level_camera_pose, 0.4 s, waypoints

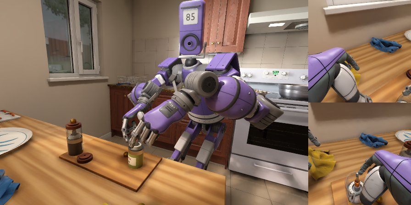R -60 247 516, 20 86 -47, -92 0 -39, 33, tips 17 14 124, 18 80 126, 7 45 63, -10 43 56. L -24 192 394, -39 87 31, 63 1 78, 48, tips 15 -4 124, 15 -90 125, 6 -44 74, -10 -40 66. Base. Camera 368, 1 21 98, 100 -3 0
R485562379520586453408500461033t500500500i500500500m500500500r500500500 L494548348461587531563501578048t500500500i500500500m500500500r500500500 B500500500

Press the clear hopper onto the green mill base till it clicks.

R485562379520586454408500461037t500497500i501503500 L494548348461587531563501578052t500503500i500497500m500500499
